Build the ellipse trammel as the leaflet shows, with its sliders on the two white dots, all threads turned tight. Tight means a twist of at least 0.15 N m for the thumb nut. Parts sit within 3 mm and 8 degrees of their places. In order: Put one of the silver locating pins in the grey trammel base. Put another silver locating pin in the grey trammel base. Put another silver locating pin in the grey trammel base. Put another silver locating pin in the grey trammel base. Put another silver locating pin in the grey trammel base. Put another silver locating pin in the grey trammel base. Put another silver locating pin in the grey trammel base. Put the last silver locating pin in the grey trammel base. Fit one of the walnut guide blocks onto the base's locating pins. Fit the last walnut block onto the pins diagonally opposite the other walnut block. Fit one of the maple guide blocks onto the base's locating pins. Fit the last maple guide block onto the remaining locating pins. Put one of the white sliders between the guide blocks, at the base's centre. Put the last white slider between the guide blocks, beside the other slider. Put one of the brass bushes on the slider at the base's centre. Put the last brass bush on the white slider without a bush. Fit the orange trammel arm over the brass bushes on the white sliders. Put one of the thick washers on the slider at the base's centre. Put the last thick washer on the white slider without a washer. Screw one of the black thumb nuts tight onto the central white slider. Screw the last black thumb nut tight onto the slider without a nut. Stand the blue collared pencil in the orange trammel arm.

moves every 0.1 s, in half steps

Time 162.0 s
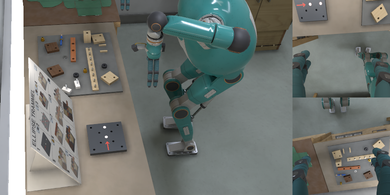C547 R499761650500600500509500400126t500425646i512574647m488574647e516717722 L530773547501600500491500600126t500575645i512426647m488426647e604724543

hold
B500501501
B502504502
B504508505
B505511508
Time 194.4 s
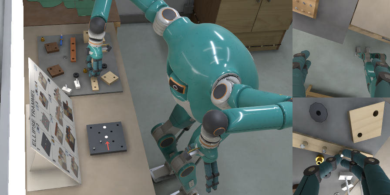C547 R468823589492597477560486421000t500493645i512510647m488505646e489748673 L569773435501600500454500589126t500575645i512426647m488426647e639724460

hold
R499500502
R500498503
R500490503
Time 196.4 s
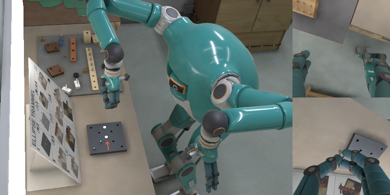C547 R491810529494597477560485421000t500493646i512510647m488505646e471742612 L569773435501600500454500589126t500575645i512426647m488426647e639724460

R537498408
R538498406497500500500
R537500405497500497500
R534506411e532512414
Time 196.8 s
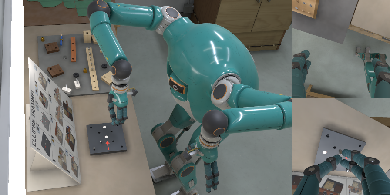C547 R500810508495597476559484421000t500492646i512510647m488505646e476742591 L569773435501600500454500589126t500575645i512426647m488426647e639724460

R531514418e534512424
R525526437e525520443
R517536459e517522462
R507536480497500500500
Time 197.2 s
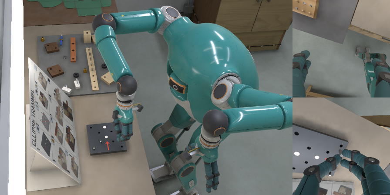C547 R505815493495597476559483421000t500492646i512510647m488505646e482746577 L569772435500600500454500589126t500575645i512426647m488426647e639724460

R502532494
R500516500
hold
hold
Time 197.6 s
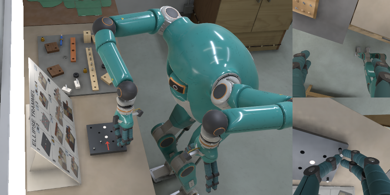C547 R505820493495597475559483421000t500492646i512510647m488505646e482749576 L569773435501600500454500589126t500575645i512426647m488426647e639724460

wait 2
R498502499
R500504497
R501504498
hold
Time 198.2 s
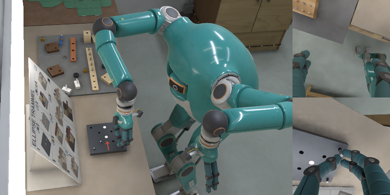C547 R505820492495597475559483421000t500492646i512510647m488505646e482749576 L569773435501600500454500589126t500575645i512426647m488426647e639724460

hold
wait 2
R500502500
R501504498
R501506498
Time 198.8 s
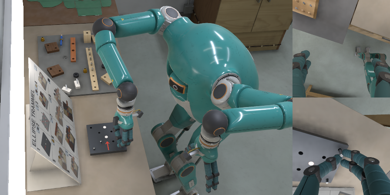C547 R506821492495597475559483421000t500492646i512510647m488505646e482749576 L569773435501600500454500589126t500575645i512426647m488426647e639724460

R500506500
R500506500
R500506500
hold
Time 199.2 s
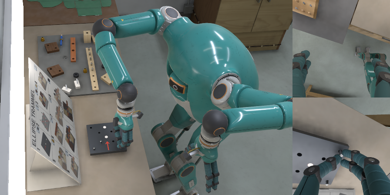C547 R505822492495597475559483421000t500492646i512510647m488505646e482750576 L569773435501600500454500589126t500575645i512426647m488426647e639724460

hold
hold
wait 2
R500504500
R500506500t500503499i500495498
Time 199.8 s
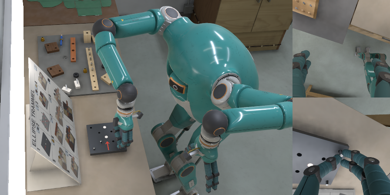C547 R505823492495597475559483421000t500492646i512510647m488505646e482750576 L569773435501600500454500589126t500575645i512426647m488426647e639724460

R500506500t500501500i500498500
Rt500499500i500501500m500501500
Rt500498500i500502500m500503500
Rt500496500i500503499m500504500
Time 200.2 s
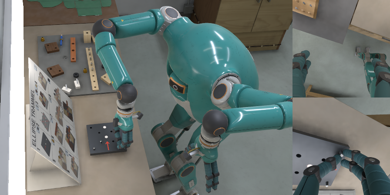C547 R505823492495597475559483421000t500492646i512512648m488506646e482751575 L569773435501600500454500589126t500575645i512426647m488426647e639724460

Rt500495500i500504499m500505500
Rt500490500i500506500m500507501
Rt500489500i500503500m500507501
Rt500490500
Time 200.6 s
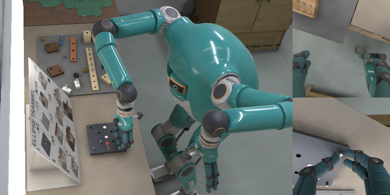C547 R506823492495597475559483421012t500485645i512517647m488513646e482751575 L569773435501600500454500589126t500575645i512426647m488426647e639724460

Rt500492500
Rt500494501
hold
Rt500497502
Rt500498502
hold
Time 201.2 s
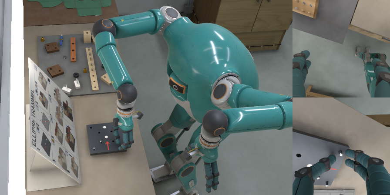C547 R506823492495597475559483421018t500481645i512516647m488516647e482751575 L569773435501600500454500589126t500575645i512426647m488426647e639724460

R499500502t500499502
R497488503
R496472507t500499501
R492462525t500502500
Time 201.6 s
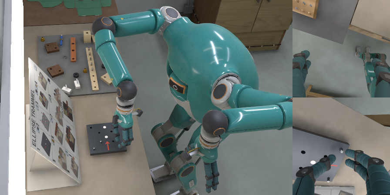C547 R505819494495597475559483422019t500480647i512516647m488516647e482749577 L569773435501600500454500589126t500575645i512426647m488426647e639724460

R484462547t500503499e482468545 Le500500500
R473470569
R468482583502500501500
R466490592
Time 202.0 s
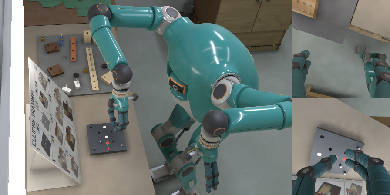C547 R499813510495597475559483421016t500482646i512516647m488516647e476744591 L569773435500600500454500589126t500575645i512426647m488426647e639724460

R465492593e474486591
R463494595502500501500e480486597
R465494596e486490599
R465496596
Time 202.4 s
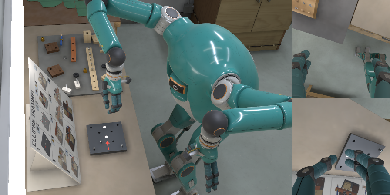C547 R491812531494597475560484421016t500482646i512516647m488516647e471741612 L569773435500600500454500589126t500575645i512426647m488426647e639724460

R465494593
R463496595503500500500
R463494595
R466494595502500501500e523498602
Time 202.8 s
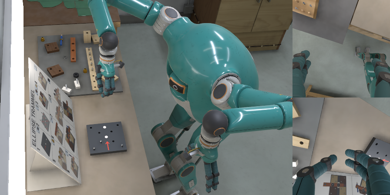C547 R483810552494597476560484421016t500482646i512516647m488516647e472742636 L569773435500600500454500589126t500575645i512426647m488426647e639724460

R466494595e533494600
R465494593502500501500
R465494593
R463494595502500501500
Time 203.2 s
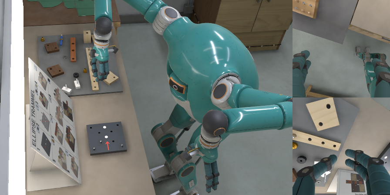C547 R475809573493597476560485421016t500482646i512516647m488516647e481742659 L569773435500600500454500589126t500575645i512426647m488426647e639724460

R466496595
R467500590503500500500
R468508583503500500500
R472522566
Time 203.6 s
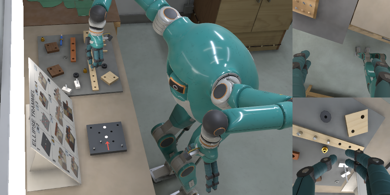C547 R468810593492597477560486421016t500482646i512516647m488516647e493745676 L569773435500600500454500589126t500575645i512426647m488426647e639724460

R481534547502500501500
R489538525
R496532507
R500518500
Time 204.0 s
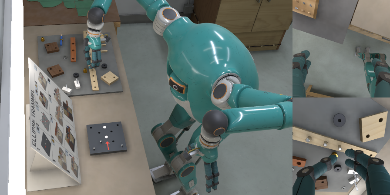C547 R466817597492597477560486421016t500482646i512516647m488516647e497746680 L569773435501600500454500589126t500575645i512426647m488426647e639724460

R501506498
hold
hold
hold
R500512500
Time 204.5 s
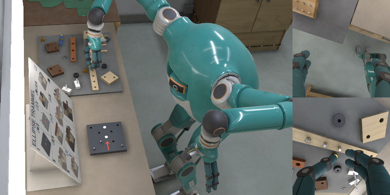C547 R466818597492597477560487421016t500482646i512516647m488516647e496746680 L569773435501600500454500589126t500575645i512426647m488426647e639724460

R502524501
R502526501
R500520500
R499512502
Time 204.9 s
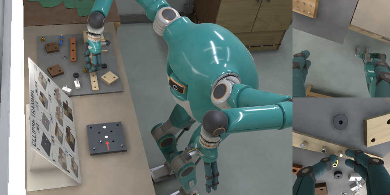C547 R466823597492597477560487421016t500483646i512516647m488516647e496747679 L569773435501600500454500589126t500575645i512426647m488426647e639724460

hold
hold
Rt500504500i500495500m500496500
Rt500505500i500494500m500495500
R501502498i500494500m500495500
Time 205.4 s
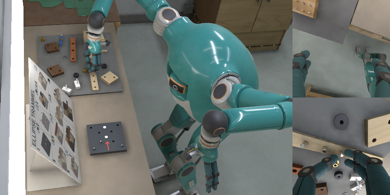C547 R466823598492597477560487421010t500486645i512513647m488513647e496747679 L569773435501600500454500589126t500575645i512426647m488426647e639724460

Rt500504500i500494499m500495500
Rt500504500i500494499m500495500
Rt500504500i500494500m500495500
Rt500499500i500499500m500497500
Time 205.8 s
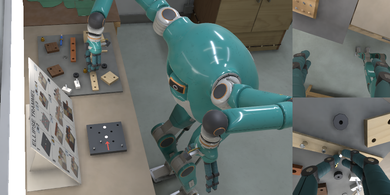C547 R467823597492597477560487421002t500490645i512509647m488508647e496747679 L569773435501600500454500589126t500575645i512426647m488426647e639724460

Rt500503499i500497498m500499499
Rt500504498i500497498m500499499
Rt500505498i500495498m500498499
hold
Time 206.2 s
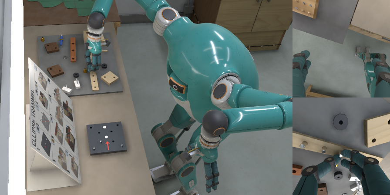C547 R467823597492597477560487421000t500491645i512509647m488506646e495747679 L569773435501600500454500589126t500575645i512426647m488426647e639724460

hold
hold
R500490500
R500480500
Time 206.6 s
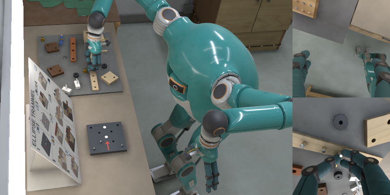C547 R467822597492597477560487421000t500491645i512509647m488504646e496747679 L569773435501600500454500589126t500575645i512426647m488426647e639724460

R501466496
R505456485
R513460461
R519468435
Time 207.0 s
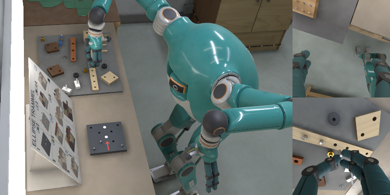C547 R468814593492597477560487421000t500491645i512509647m488504645e494746677 L569773435501600500454500589126t500575645i512426647m488426647e639724460

R523480417e445486435
R527490407498500499500e443482419
R528496403
R531498403
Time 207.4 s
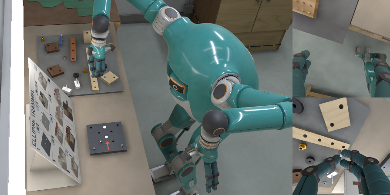C547 R474811573492597477560486421000t500491645i512509647m488504645e482743661 L569773435501600500454500589126t500575645i512426647m488426647e639724460

R531498403498500499500
R529498401
R529498401498500499500
R531498403e479492395
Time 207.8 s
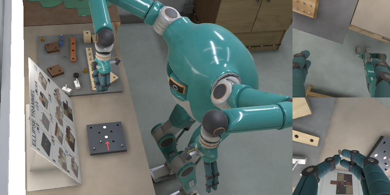C547 R480811551493597477560485421000t500491645i512509647m488504646e472742638 L569773435501600500454500589126t500575645i512426647m488426647e639724460

R531498403498500499500e489488393
R528496403
R528498403498500499500
R531498403
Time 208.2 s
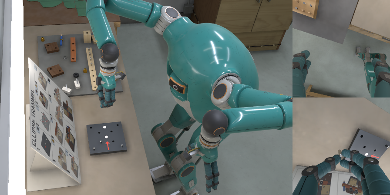C547 R487810530494597477559485421000t500491645i512509647m488504646e471741615 L569773435501600500454500589126t500575645i512426647m488426647e639724460

R531498403
R530498404498500499500e521504405
R528506408e526504412
R526514414497500500500e525514421
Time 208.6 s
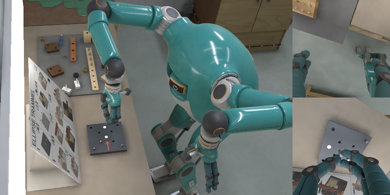C547 R493811508495597477559484421000t500491645i512509647m488504646e475743593 L569773435501600500454500589126t500575645i512426647m488426647e639724460

R520524433t500502500i500494498e521518439
R514536456498500499500
R505536478
R501534496
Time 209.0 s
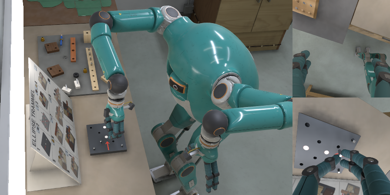C547 R497817498496597476559483421000t500490646i512508647m488504646e478748583 L569773435501600500454500589126t500575645i512426647m488426647e639724460

R500516500
hold
R500500500
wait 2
R500506500
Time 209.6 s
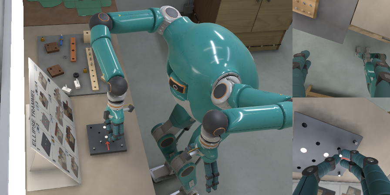C547 R497820498495597476559483421000t500490646i512508647m488504646e478749583 L569773435501600500454500589126t500575645i512426647m488426647e639724460

R500512500
R500510500
R500506500
R500506500
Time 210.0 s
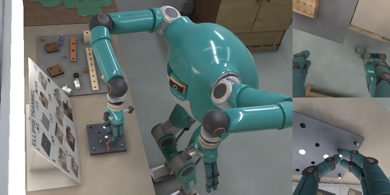C547 R497822498495597476559483421000t500490646i512508647m488504646e478750582 L569773435501600500454500589126t500575645i512426647m488426647e639724460

R500506500
hold
Rt500504498
R500500500
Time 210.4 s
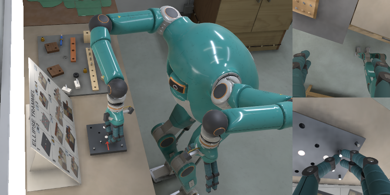C547 R497822498495597476559483421000t500490646i512508647m488504646e478750582 L569773435501600500454500589126t500575645i512426647m488426647e639724460

hold
hold
R500504500
R500508500t500502499i500496498
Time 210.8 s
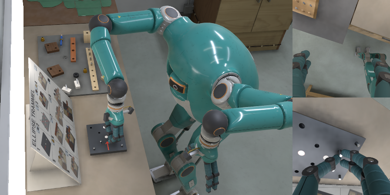C547 R497823498495597476559483421000t500491645i512508647m488504646e478751582 L569773435501600500454500589126t500575645i512426647m488426647e639724460

Rt500501500i500499500
Rt500499500i500501500m500501500
Rt500498500i500502500m500503500
Rt500496500i500503499m500504500
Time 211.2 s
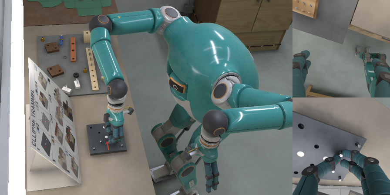C547 R497823498495597476559483421000t500490645i512510648m488505645e478751582 L569773435501600500454500589126t500575645i512426647m488426647e639724460

Rt500495500i500504499m500505500
Rt500491501i500506500m500508501
Rt500491501m500508501
Rt500491501i500503500
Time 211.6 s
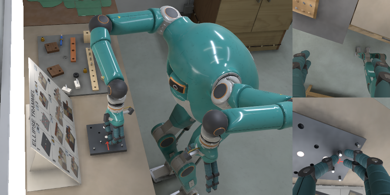C547 R497823498495597476559483421012t500485645i512515647m488513646e478751582 L569773435501600500454500589126t500575645i512426647m488426647e639724460

Rt500492501
hold
hold
Rt500496502
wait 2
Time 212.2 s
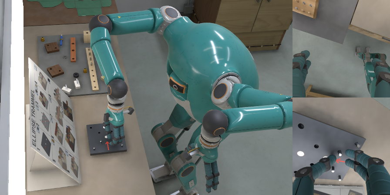C547 R497823498495597476559483421018t500481645i512516647m488516646e478751582 L569773435501600500454500589126t500575645i512426647m488426647e639724460

R497488503
R497472510t500497502
R492462528t500502500
R485462548t500505499e485468548 Le499500502
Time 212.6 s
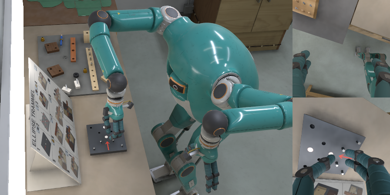C547 R495817502495597476559483421020t500479646i512516647m488516646e477748586 L569773435501600500454500589126t500575645i512426647m488426647e639724460

R478470571500500503500e480466570
R474482588e477478583
R472490594e477488591
R470494596e482490598
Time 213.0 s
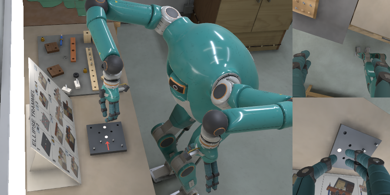C547 R490813521494597475559484421016t500482646i512516647m488516646e472743603 L569773435500600500454500589126t500575645i512426647m488426647e639724460

R471494599
R471494599503500500500
R471494599
R472494597502500501500
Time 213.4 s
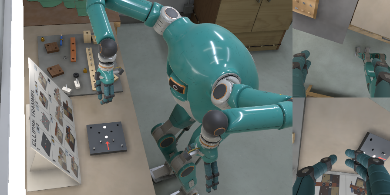C547 R483812543494597476559484421016t500483646i512516647m488516646e471742627 L569773435500600500454500589126t500575645i512426647m488426647e639724460

R471494599e519496603
R471494599502500501500e528496603
R470494596e535500601
R472496597
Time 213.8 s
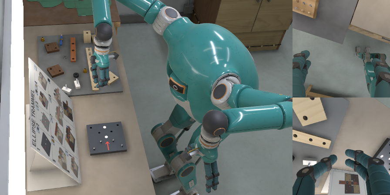C547 R477810565493597476559485421016t500483646i512516647m488516646e477742650 L569773435501600500454500589126t500575645i512426647m488426647e639724460

R472494597502500501500
R471494599
R472494597503500500500
R470494596
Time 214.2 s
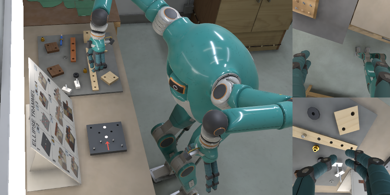C547 R471809587493597477560486421016t500483646i512516647m488516646e489744671 L569773435500600500454500589126t500575645i512426647m488426647e639724460

R470500593502500501500
R473508587
R480522570
R485534548
